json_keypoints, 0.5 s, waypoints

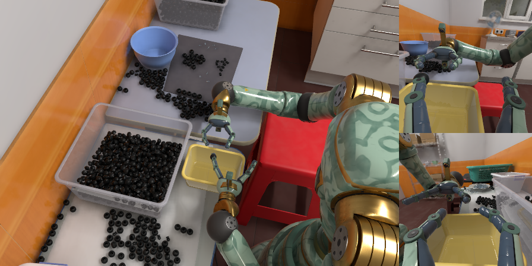R 352 -108 843, -7 100 0, 100 7 0, 38, tips 0 -28 97, 0 21 97. L 301 -69 844, 3 -100 0, -100 -3 0, 83, tips 0 50 97, 0 -49 97. Camera 290 451 1604, 11 -60 -79, -97 -22 3
{"right": {"points": [360.9, -227.7, 843.4, 323.0, -110.2, 843.2, 380.9, -105.8, 843.3], "thumb": [0.0, -28.0, 96.7], "index": [0.0, 21.0, 97.3]}, "left": {"points": [297.9, 51.3, 844.4, 249.7, -70.0, 844.4, 352.9, -67.2, 844.3], "thumb": [0.0, 49.5, 96.7], "index": [0.0, -49.4, 97.0]}}

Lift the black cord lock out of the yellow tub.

{"right": {"points": [365.9, -210.3, 842.5, 333.3, -93.2, 842.5, 371.7, -88.9, 842.5], "thumb": [0.0, -15.9, 95.3], "index": [0.0, 9.9, 94.3]}, "left": {"points": [307.6, 55.8, 843.2, 249.3, -61.1, 843.0, 352.4, -67.0, 842.9], "thumb": [0.0, 48.8, 96.4], "index": [0.0, -49.3, 97.1]}}
